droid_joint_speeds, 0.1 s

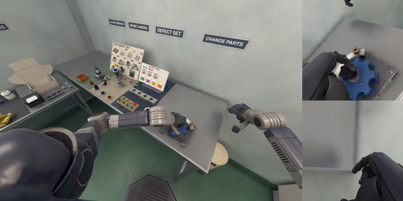R joints 65 61 -80 89 41 -53 -23, 605 -363 990, 32 -46 -83, 81 58 0, 39, tips 15 10 124, 15 84 125, 7 43 74, -10 40 66, -21 40 59. L joints 29 51 -83 116 31 -80 38, 408 -24 993, 2 -3 -100, -80 60 -3, 75, tips 15 -9 124, 24 -84 125, 13 -114 124, -10 -40 66, -21 -39 59. Torso joints 650. Base. Camera 114 18 1511, 65 22 -73, 31 -95 -1

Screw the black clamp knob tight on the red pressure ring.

[-0.05, 0.01, 0.00, -0.01, -0.04, -0.02, 0.04, 0.60, 0.000, 0.000, 0.000, 0.000, 0.000, 0.000, 0.000, 0.000, 0.000, 0.000, 0.000, 0.000, 0.000, 0.000, 0.000, 0.31, 0.04, 0.07, -0.17, 0.26, 0.22, -0.40, 0.37, 0.000, 0.000, 0.000, 0.000, 0.000, 0.000, -0.001, 0.042, -0.017, 0.000, 0.000, 0.000, 0.000, 0.000, 0.000, 0.000, 0.000, 0.000, 0.00]
